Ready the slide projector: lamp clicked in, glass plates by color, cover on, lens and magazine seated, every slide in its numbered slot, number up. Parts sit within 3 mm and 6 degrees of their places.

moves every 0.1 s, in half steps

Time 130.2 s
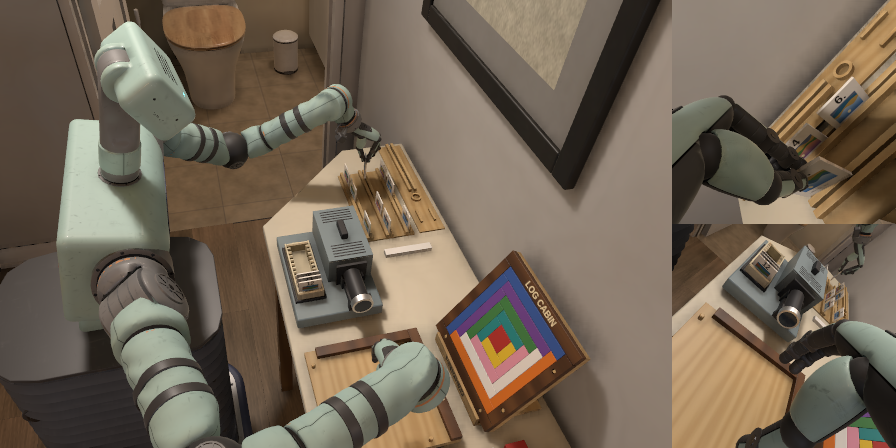C545 R534708371500600500491500600068t513499604i518580605m504579605e477657309 L536728548500600499403500476000t511469605i518459605m503454605e447717534

L492398489497522501500i499503499e532460511
L489398473497528501500
L484410455497530501500
L479432446498532499500
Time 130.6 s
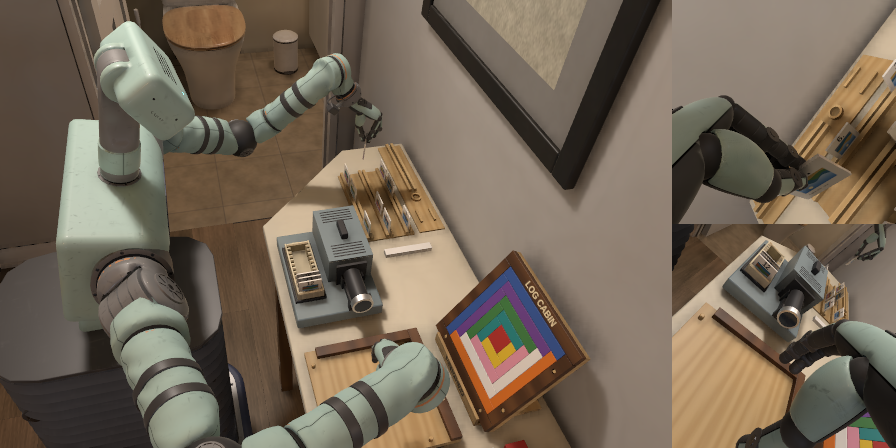C545 R534708371500600500491500600068t513499604i518580605m504579605e478657309 L534709542500600498400500494000t512468605i518458606m503454605e452709536

L475454442496532500500
L474470437496534500500t503490497i499506498m501503498
L474482433496536500500
L469492421496536500500
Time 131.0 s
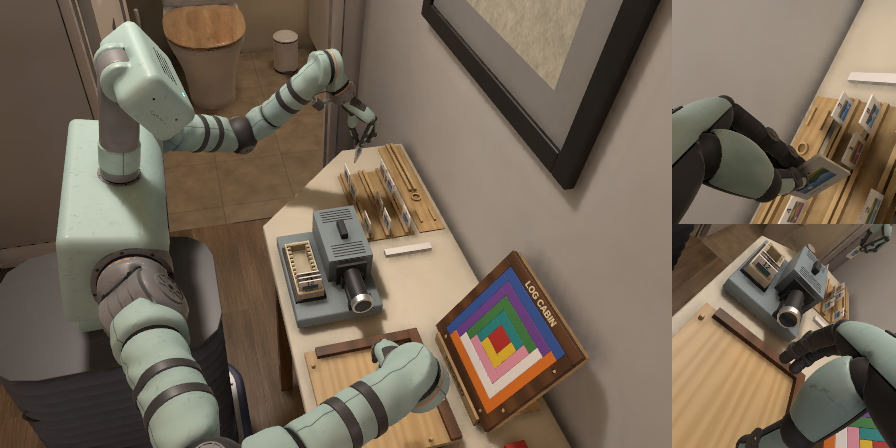C545 R534708371500600500491500600068t513499604i518580605m504579605e478657309 L529702528500600497402501520000t512468605i518458606m504455605e453708537

L464498408496534500500e501514489
L463498401495532502500e503516484
L462498398495532502500e505512485
L462500398495532502500e508510484
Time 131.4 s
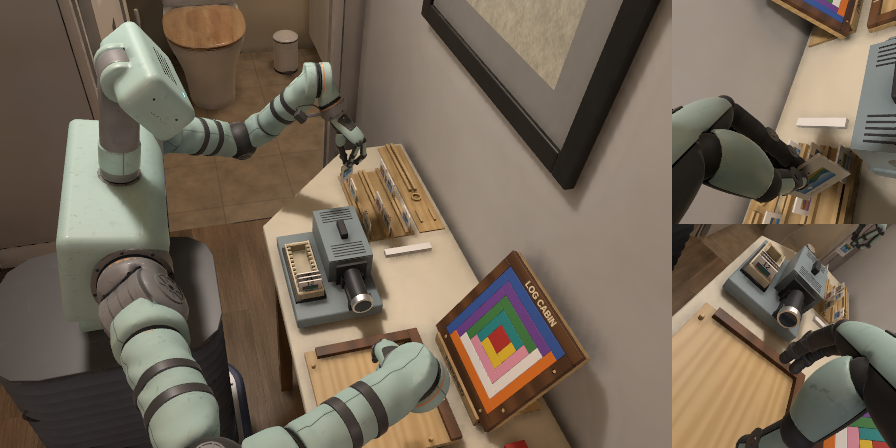C545 R534708371500600500491500600068t513499604i518580605m504579605e478657309 L521702507499600495410501543000t512468605i517458606m504455604e453710535

L462500398495532502500e511510481
L462498398496534500500e516508476
L461498400496534500500e518508471
L462500398495532502500e523510466
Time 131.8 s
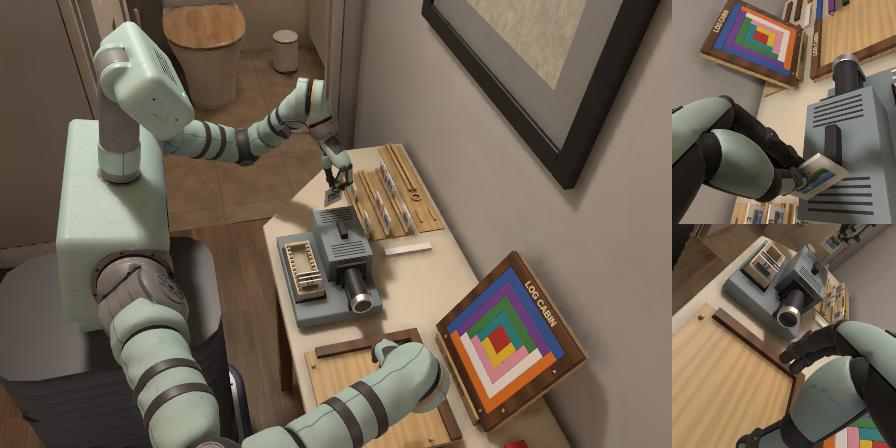C545 R534708371500600500491500600068t513499604i518580605m504579605e478657309 L512702483497600493425502566000t512468605i517458606m504455604e456712531

L464500399495532502500e525508461
L464500403496534500500e525510457
L466500409496534500500e524510454
L471506426495534502500e517514455
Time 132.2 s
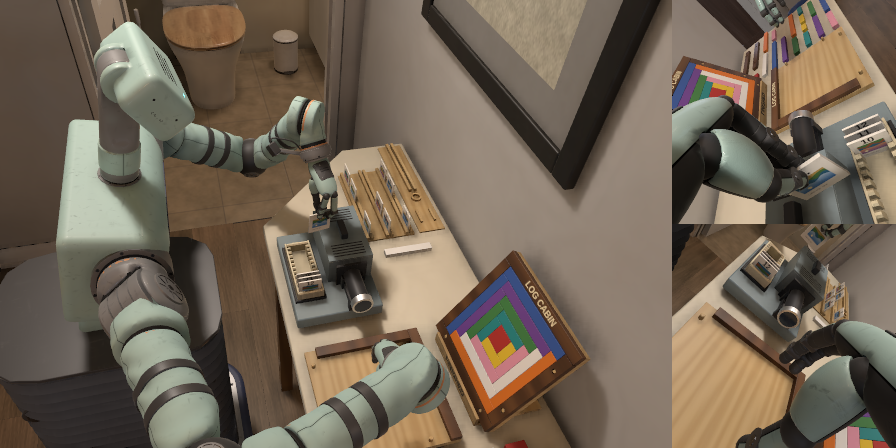C545 R534708371500600500491500600068t513499604i518580605m504579605e478657309 L505703462495600492444504583000t512468605i517458606m504455604e461713522

L476514442495536502500
L477540445496532500500
L477564445496528500500
L483572461496526500500e465560444
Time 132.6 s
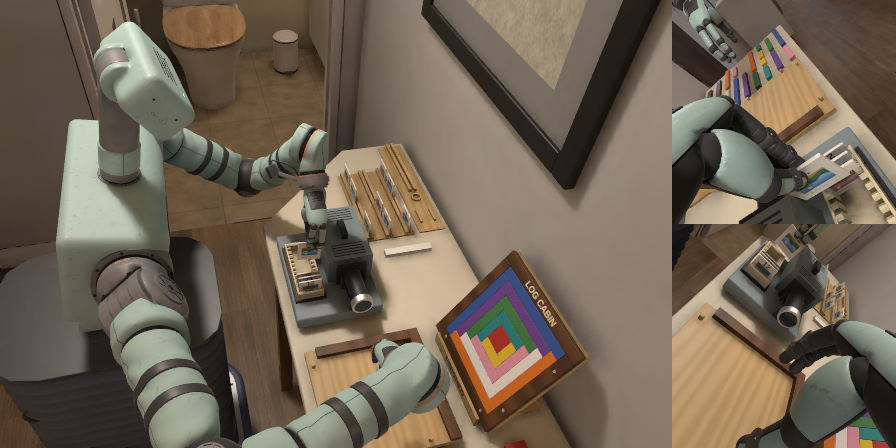C545 R534708371500600500491500600068t513499604i518580605m504579605e478657309 L501714450492599491465506594000t512468605i517458606m504455604e460720512

L491568482496522498500e464546463
L495540496498512499500
L497512501500504500500
hold
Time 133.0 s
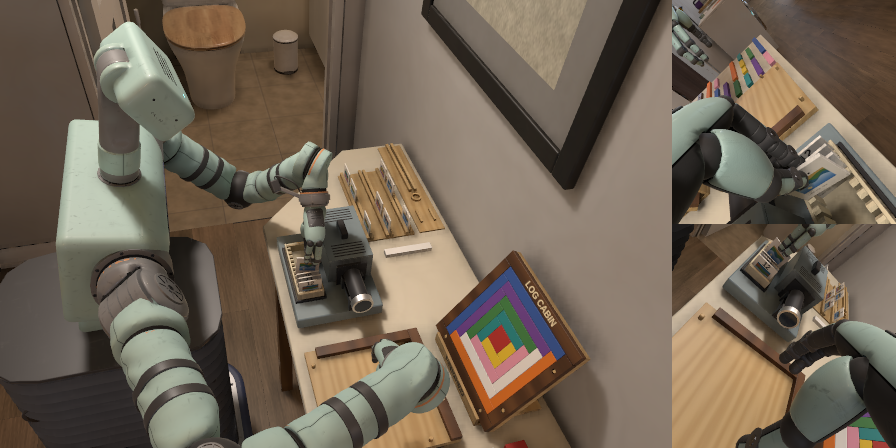C545 R534708371500600500491500600068t513499604i518580605m504579605e478657309 L500721449491599490473507596000t512468605i517458606m504455604e455727507

L497496501
L497496501500498500500
L498496499504490502500
L498496499507484503500
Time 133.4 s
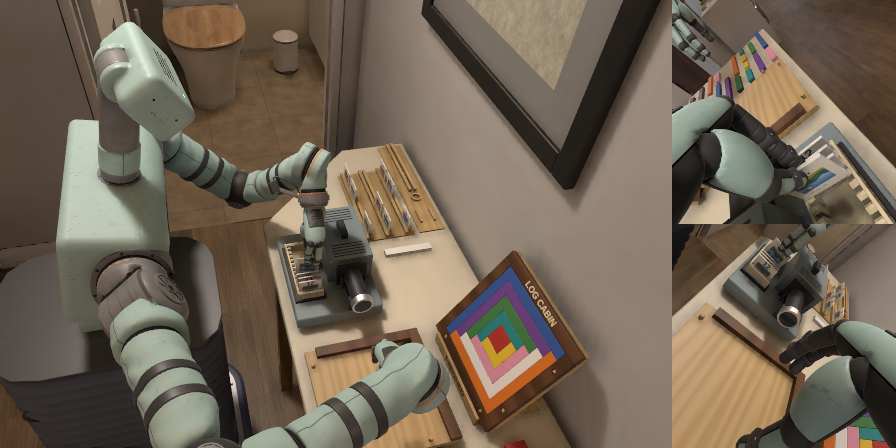C545 R534708371500600500491500600068t513499604i518580605m504579605e478657309 L500721448491599492469505595000t512468605i517458606m504455604e455726508

L498496499509480504500
L498498499507480503500t504490496i500505498m500504498
L498500499504488502500
L498502499
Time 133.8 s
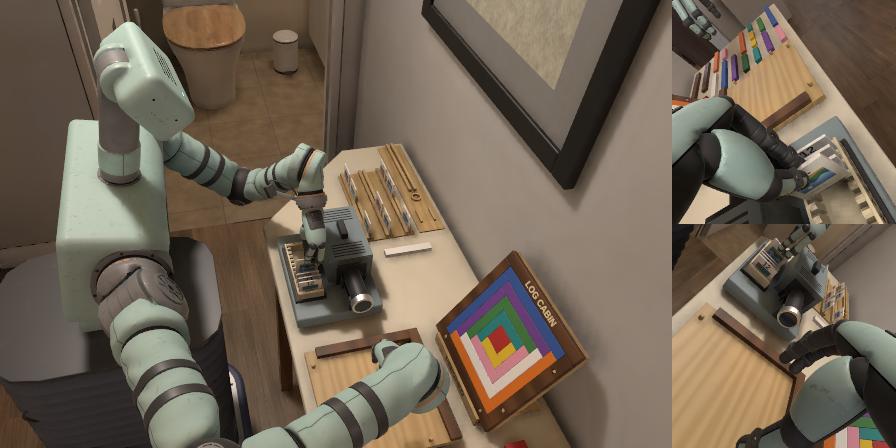C545 R534708371500600500491500600068t513499604i518580605m504579605e478657309 L500722448489599495458500591000t513469605i518458605m504455604e456725509

L497504501
L497506501
L501504503
L503500504500500500500
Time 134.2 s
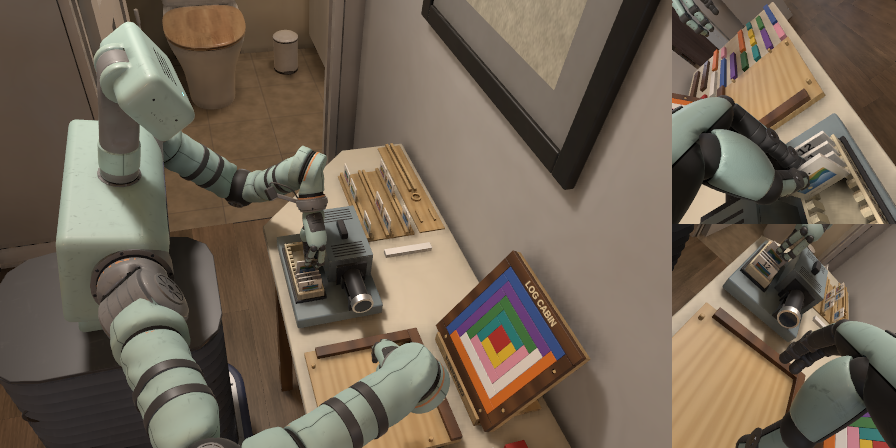C545 R534708371500600500491500600068t513499604i518580605m504579605e478657309 L501723448489599495458500591000t513469605i518459605m504456604e455726508

L501498503
hold
hold
L498498499502500501500
L498498499504502500500
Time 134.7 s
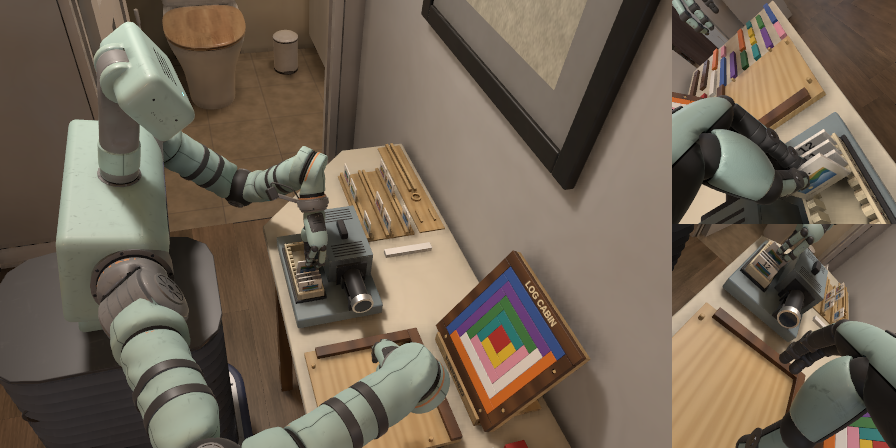C545 R534708371500600500491500600068t513499604i518580605m504579605e478657309 L501723448489599496458499591000t513469605i518459605m504456604e456726508

L497502501504502497500e498504490
L494508499502500492500
L489512499504500486500
L487514498505500485500e479518497
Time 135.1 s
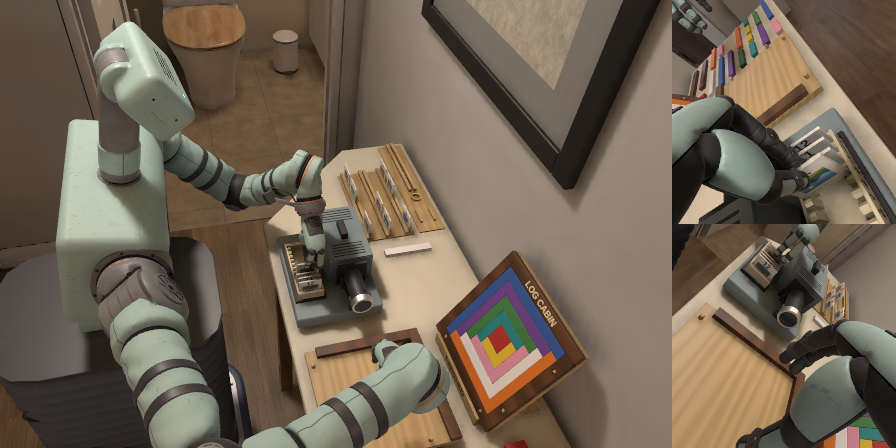C545 R534708371500600500491500600068t513499604i518580605m504579605e478657309 L500726448494600499459499591000t513469605i518459605m504455604e453728506

L491508500502500490500e486510502
L496502500e495504502
hold
hold
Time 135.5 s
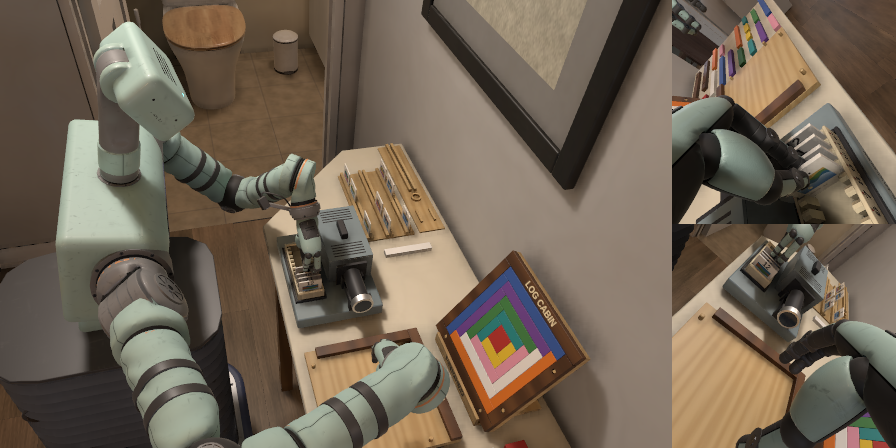C545 R534708371500600500491500600068t513499604i518580605m504579605e478657309 L500727447498600500459499591000t513469605i518459605m504456604e451729507

Lt502492498i499502499m500502499
L497494501t501497500i500501500m500501500
Lt500501500i500499500m500499500
Lt500501500i500498501m500498500
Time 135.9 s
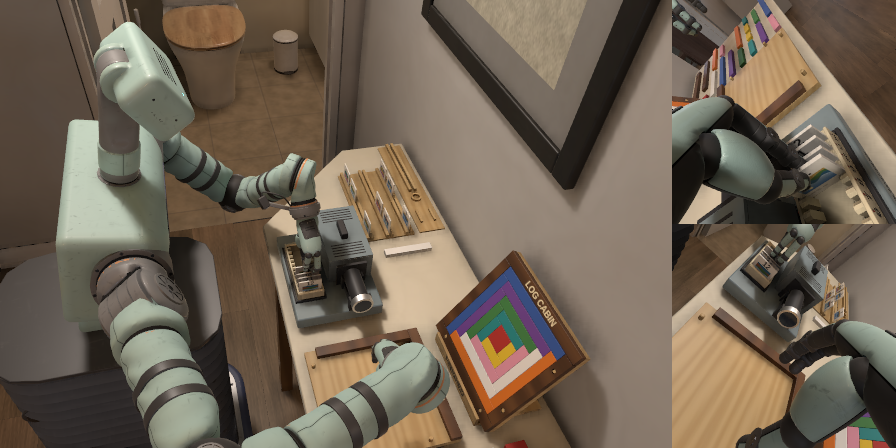C545 R534708371500600500491500600068t513499604i518580605m504579605e478657309 L500727447498600500459499591001t513471605i518458605m504455604e452729507

Lt500502500i500498501m500498500
L498492504500498500500t501502499i500497501m500497500
L501470507500490500500t501505499i500492500m500494500
L506446512501480498500t500508499i500485500m500489500
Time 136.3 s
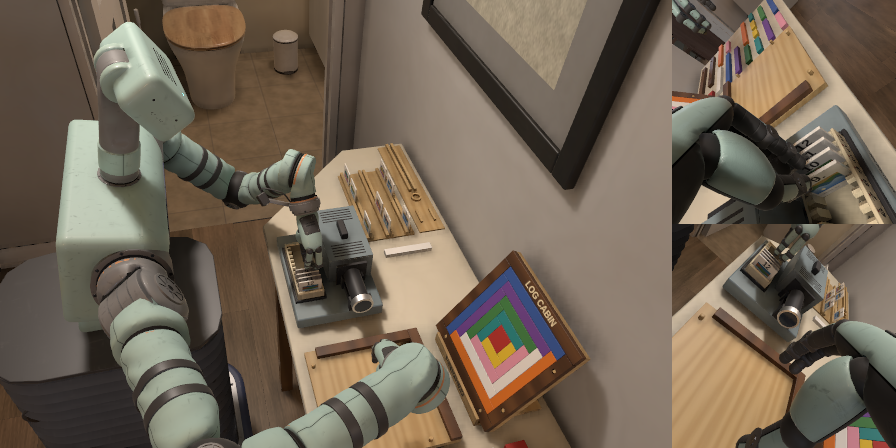C545 R534708371500600500491500600068t513499604i518580605m504579605e478657309 L500723448498600500454499589009t513474604i518454606m504451604e453727508

L518442524501472498500t500506500i500485500m500492501e534464523
L531448537500468500500i500491499e526466524
L535466543500466500500t500501500m500498501e517476521
L538484547500464500500
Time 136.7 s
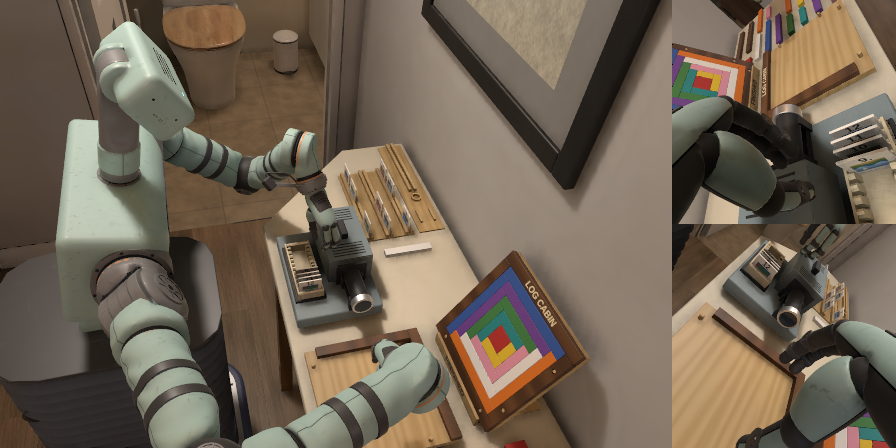C545 R534709371500600500491500600068t513499604i518580605m504579605e478657309 L507714456499600500434499575022t513479604i518443605m504444605e459720514

L547494555498464499500
L555496566501464498500e497496512
L556498569501466498500e499496506
L558498569501466498500e502494505
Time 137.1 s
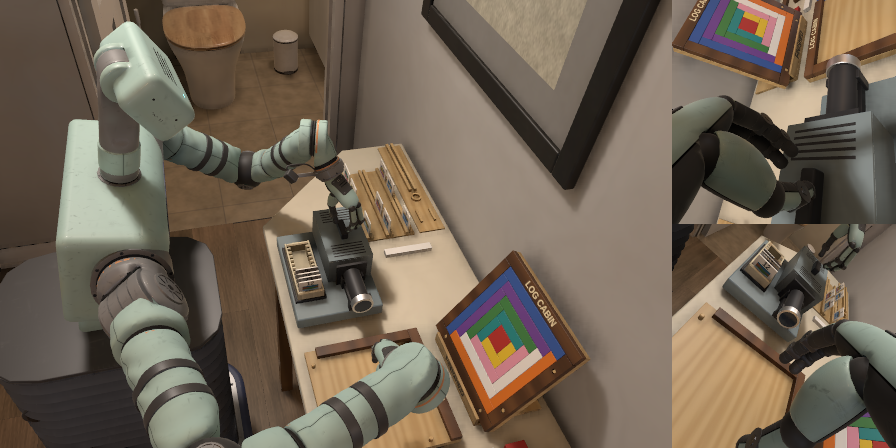C545 R534708371500600500491500600068t513499604i518580605m504579605e478657309 L518714468499600499418499557022t513478604i518443605m504443605e459719517

L559498572501464498500e506492505
L559496572501464498500e509490504
L558498569503464499500
L555498566503464499500
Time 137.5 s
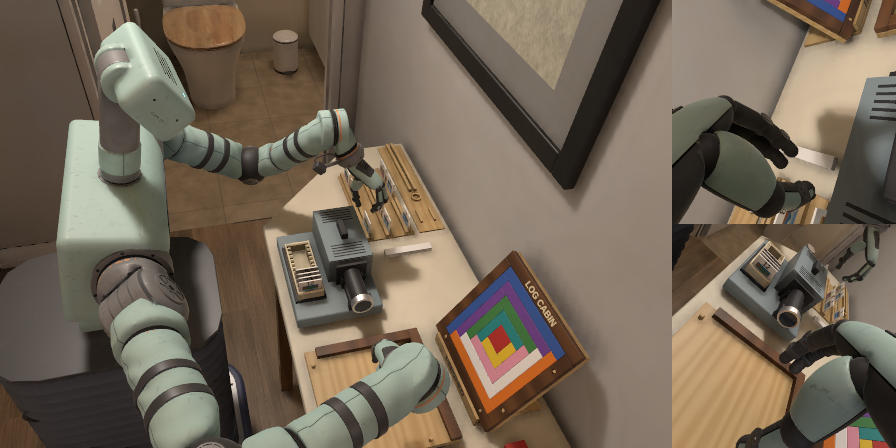C545 R534708371500600500491500600068t513499604i518580605m504579605e478657309 L533714485498600500405499530022t513478604i518443605m504443605e461716519

L548502558502464496500
L539506549502464496500
L533514542501466498500
L532526540501466498500
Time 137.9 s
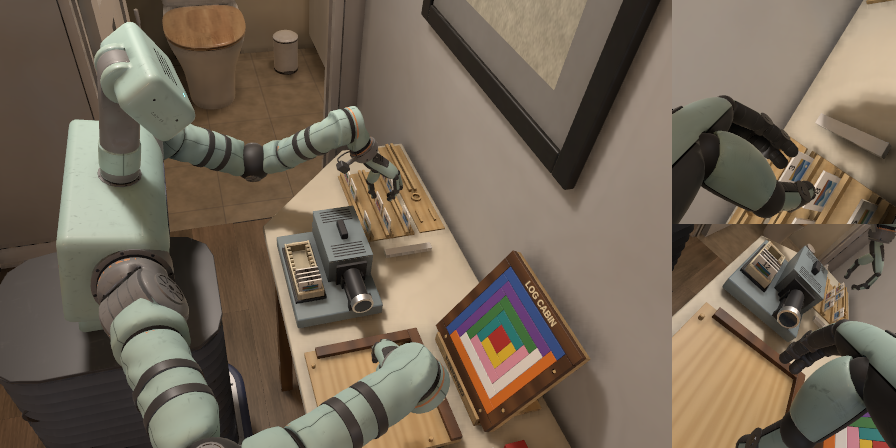C545 R534708371500600500491500600068t513499604i518580605m504579605e477657309 L542716496499600499400499503023t513478604i518443605m504443605e463714519

L529548536501464498500
L527566533503464499500
L517570521503470499500
L506564510501476498500
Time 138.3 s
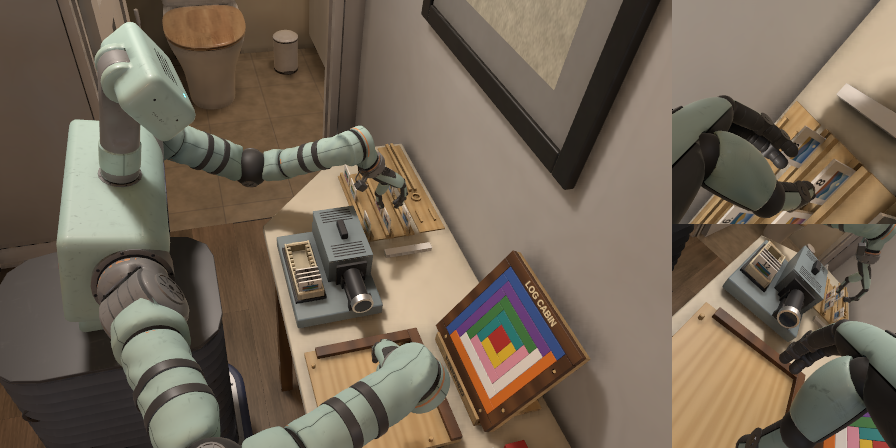C545 R534708371500600500491500600068t513499604i518580605m504579605e477657309 L548730502499600500402499479023t513478604i518443605m504443605e461717517

L500538504501484498500
hold
hold
hold
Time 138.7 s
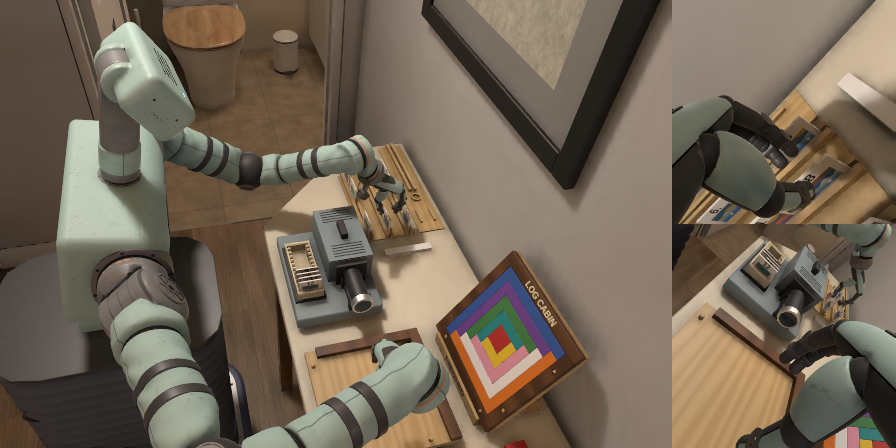C545 R534708371500600500491500600068t513499604i518580605m504579605e477657309 L548734502500600500403500474023t513478604i518443605m504443605e460719516

L496506500t500495500i500504500m500505500
L496514500
L497514501m500505500
L497508501t500496500i500504500m500505500
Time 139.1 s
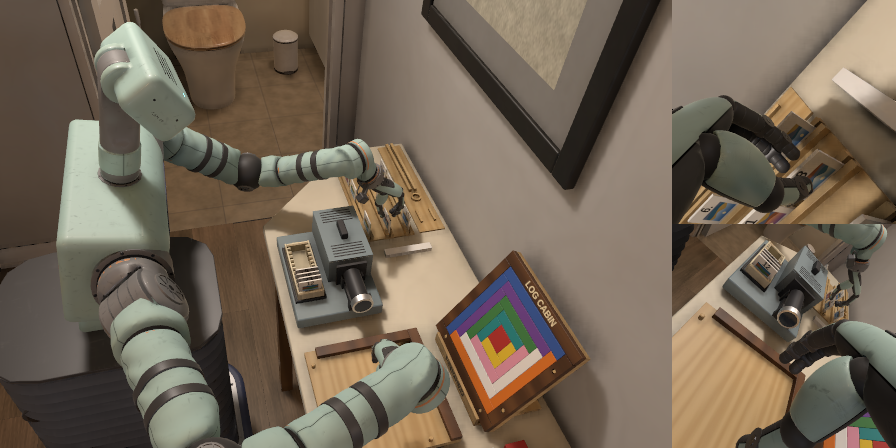C545 R534708371500600500491500600068t513499604i518580605m504579605e477657309 L548737502500600500403500474014t513474604i518446605m504448605e459720516

L497502501i500504500m500505500
Lt500497500m500505500
L497498501t499497500i500504500m500505500
Lt499496500i500504500m500505500
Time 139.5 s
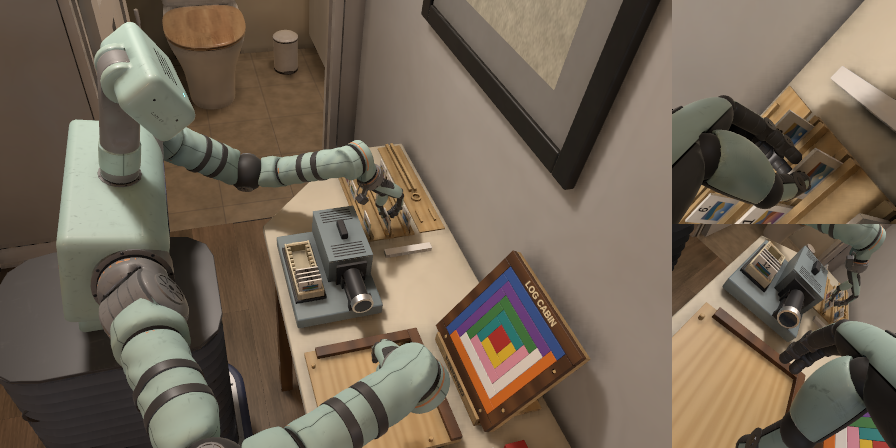C545 R534708371500600500491500600068t513499604i518580605m504579605e477657309 L548737502500600500403500474005t513471604i518451605m504454605e458720516

Li500504500m500505500
L497492501t500496500i500504500
L497464501t500501500i500504500m500500499
L497434501500502500500i500504500
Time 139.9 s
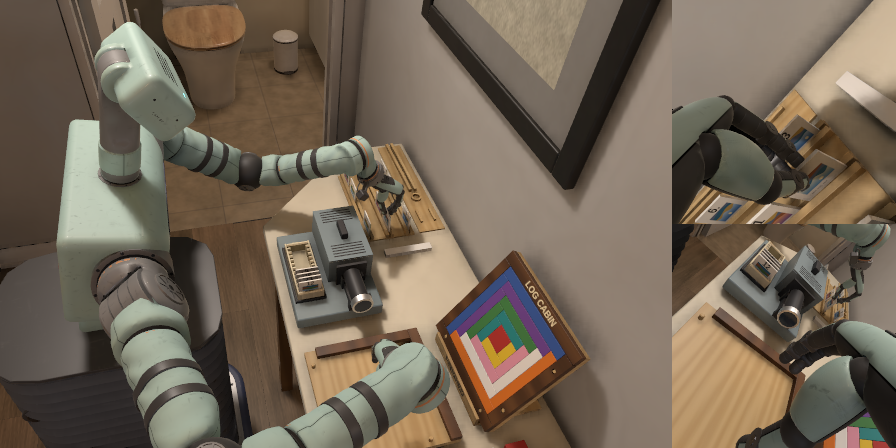C545 R534708371500600500491500600068t513499604i518580605m504579605e477657309 L548732502500600500403500474001t512470605i518455605m504456606e459719516

L496416498498512499500t501496499i500501500m500503499
L494410495498524499500t501491497i499502498m500504498
L485412489497532501500t501490497i499503498m500505499
L476418480496534500500
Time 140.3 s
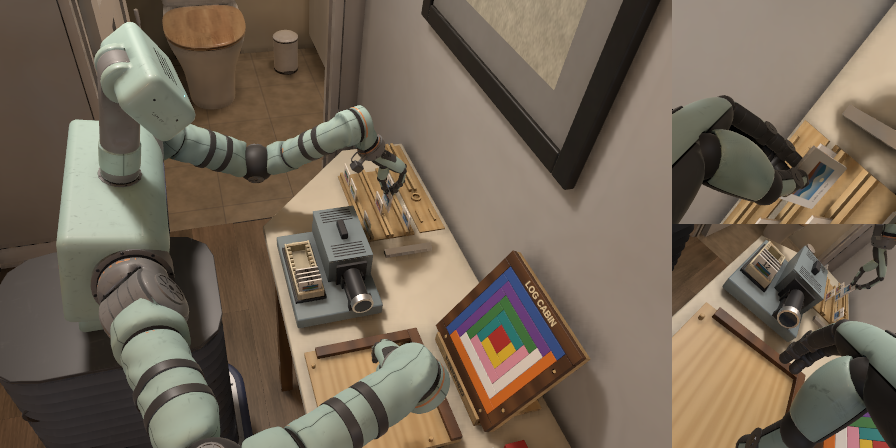C545 R534708371500600500491500600068t513499604i518580605m504579605e477657309 L546714500500600499400500493000t513468604i517455605m504457605e464713517

L467430471496534500500i500505498
L460444463497536501500t500493498
L462462464497536501500
L464476468496536500500
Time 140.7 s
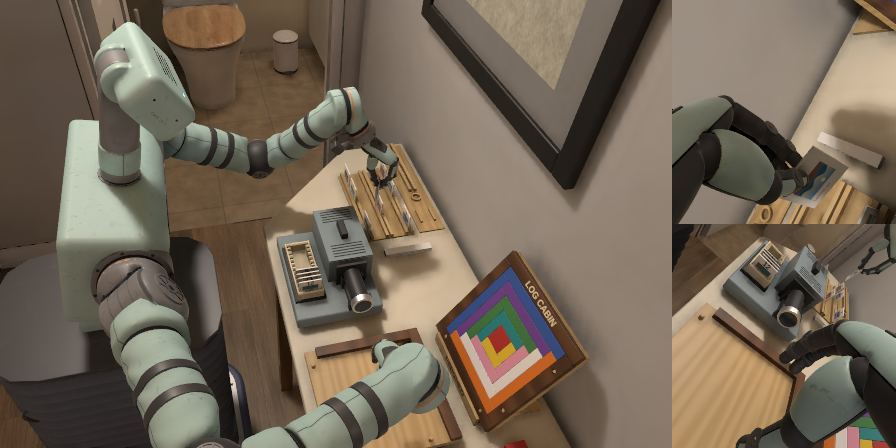C545 R534708371500600500491500600068t513499604i518580605m504579605e477657309 L538704492500600497402500520000t513468604i518456605m504457606e466710518

L460484463496536500500
L454488456496534500500
L445492448496534500500
L440496440495536502500
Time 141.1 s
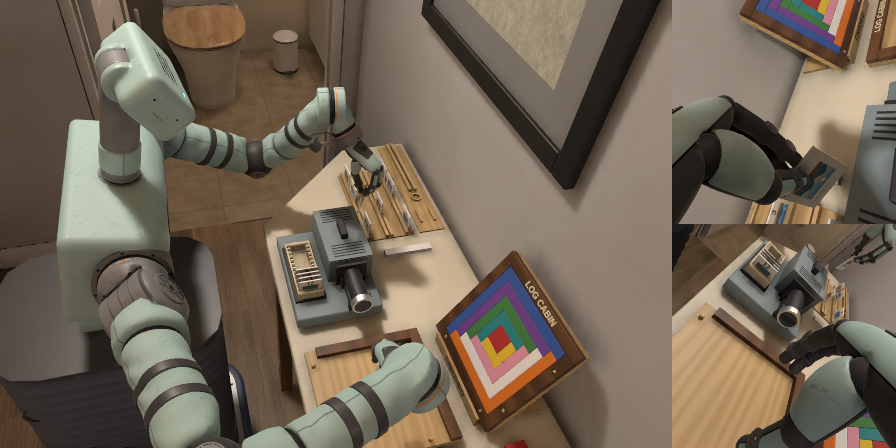C545 R534708371500600500491500600068t513499604i518580605m504579605e477657309 L530702483500600495409502542000t513468604i518456605m504457606e465711519

L437500437496536503500e493512492
L435500436496536503500e494514488
L435498436495536502500e495512491
L438500440495536502500e498510490
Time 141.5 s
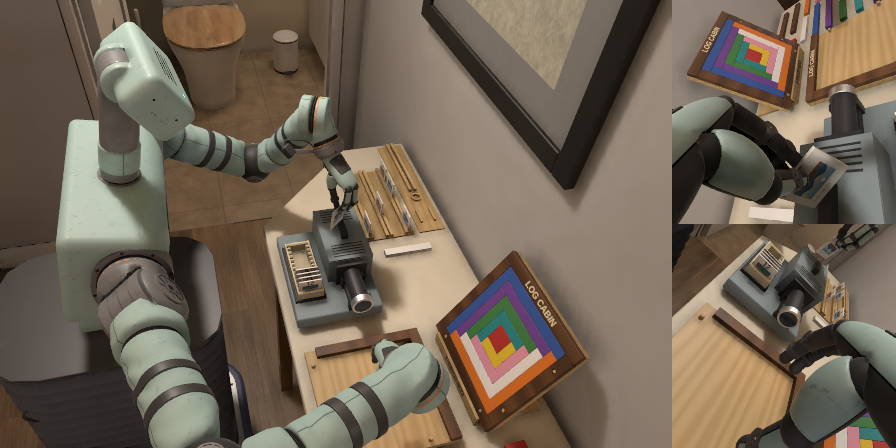C545 R534708371500600500491500600068t513499604i518580605m504579605e478657309 L514702467497600493426503568000t513468604i518456605m504457606e463714518

L446504446496536500500t499492498i500504499m500504498e498512486
L453506454496536500500e498514481
L459512461496536503500e495518478
L463522465496534503500
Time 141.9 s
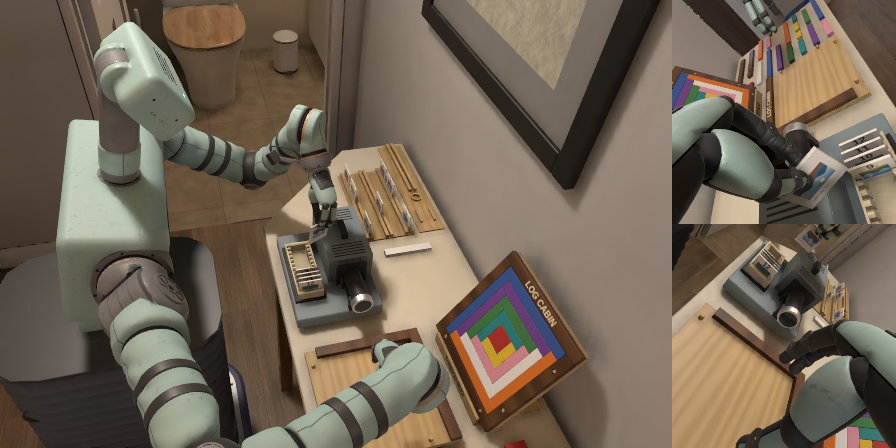C545 R534708371500600500491500600068t513499604i518580605m504579605e478657309 L506704458495600492444504583000t513468605i518455605m503457606e463716515

L464544468496534500500
L468564469496534500500
L476568480497532501500
L486558491497526501500e471530486
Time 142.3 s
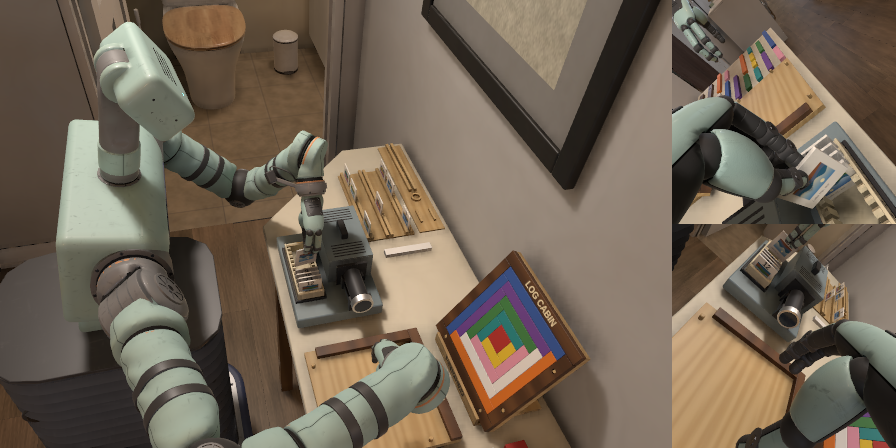C545 R534708371500600500491500600068t513499604i518580605m504579605e478657309 L499718451492599491469506595000t513468605i518455605m503457606e456726508

L495532497498514499500e486512498
hold
hold
L497498501500500500500m500505497
hold
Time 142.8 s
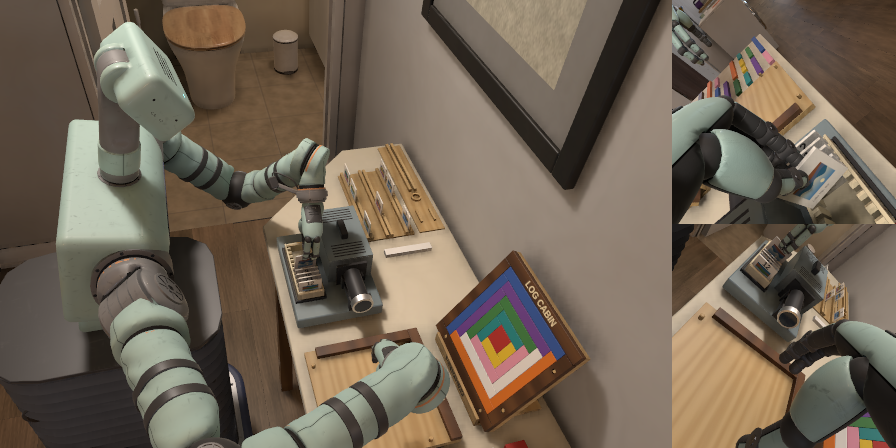C545 R534708371500600500491500600068t513499604i518580605m504579605e478657309 L499721451492599491473507596000t513468605i518455605m503457606e453727508

L499496502500502500500
L499496502499514502500
L498496499499526502500
L498500499497518501500
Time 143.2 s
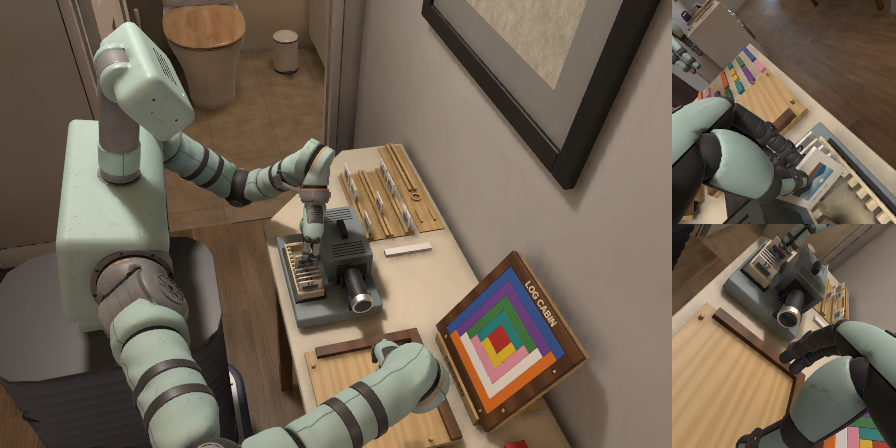C545 R534708371500600500491500600068t513499604i518580605m504579605e478657309 L499721451490599491480507598000t513468605i518455605m503458605e456726509

L500502500498506499500
L497504501
L497504501
L501502503
